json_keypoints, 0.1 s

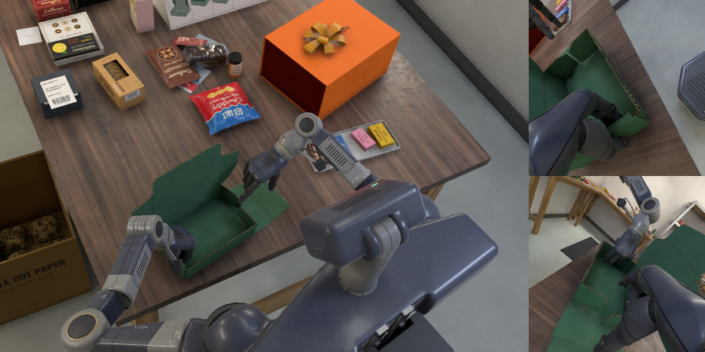R 477 -157 104, 0 27 -96, 0 96 27, 70, tips 15 -12 123, 16 101 125, 6 44 74, -10 40 66, -21 39 60. L 459 105 20, 0 19 -98, -2 98 18, 3, tips 17 -30 125, 25 -48 123, 6 -48 125, -10 -44 56, -22 -42 51. Base. Camera -179 476 1496, 41 -41 -82, -60 -80 10
{"right": {"points": [476.6, -189.7, 219.7, 476.4, -199.8, 92.0, 476.7, -113.7, 116.6], "thumb": [15.1, -12.2, 123.0], "index": [15.6, 101.1, 125.2], "middle": [6.4, 43.5, 73.8], "ring": [-9.8, 40.2, 65.9], "little": [-21.3, 39.1, 59.5]}, "left": {"points": [458.7, 82.8, 138.1, 458.7, 116.3, 22.3, 459.2, 93.8, 18.1], "thumb": [16.9, -30.2, 125.4], "index": [24.5, -48.1, 123.0], "middle": [6.4, -48.1, 125.1], "ring": [-10.5, -44.1, 56.0], "little": [-21.8, -41.8, 51.0]}, "base": [0.0, 0.0, 0.000]}

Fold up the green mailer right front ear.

{"right": {"points": [487.5, -208.9, 213.8, 486.9, -223.7, 86.5, 485.8, -136.5, 108.1], "thumb": [14.9, -12.2, 123.1], "index": [15.7, 105.4, 123.4], "middle": [6.4, 43.2, 73.7], "ring": [-9.9, 40.9, 65.0], "little": [-20.9, 39.0, 59.3]}, "left": {"points": [459.7, 82.3, 133.7, 459.2, 114.9, 17.8, 459.8, 95.2, 14.0], "thumb": [23.4, -78.2, 100.3], "index": [18.9, -35.1, 116.1], "middle": [3.1, -26.9, 110.3], "ring": [-10.6, -43.5, 55.2], "little": [-21.4, -41.1, 51.9]}}
